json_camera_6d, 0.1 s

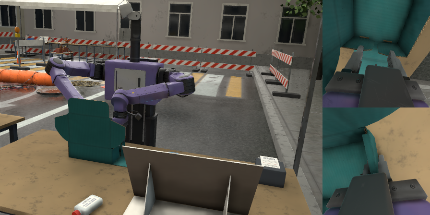R -431 210 1432, -13 99 -9, -97 -11 23, 15. L -203 163 1384, -6 97 24, 26 -22 94, 62. Base. Camera 1388, 6 -97 -25
{"right": {"position": [-0.431, 0.210, 1.432], "rotation": [-0.216, -0.115, -0.970, -0.967, -0.112, 0.229], "gripper": 0.015}, "left": {"position": [-0.203, 0.163, 1.384], "rotation": [-0.965, -0.119, 0.234, 0.255, -0.221, 0.941], "gripper": 0.062}, "base": [0.000, 0.000, 0.000]}

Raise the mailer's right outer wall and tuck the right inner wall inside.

{"right": {"position": [-0.432, 0.230, 1.436], "rotation": [-0.210, -0.148, -0.966, -0.967, -0.116, 0.228], "gripper": 0.012}, "left": {"position": [-0.195, 0.160, 1.390], "rotation": [-0.965, -0.118, 0.233, 0.255, -0.228, 0.940], "gripper": 0.064}, "base": [0.000, 0.000, 0.000]}
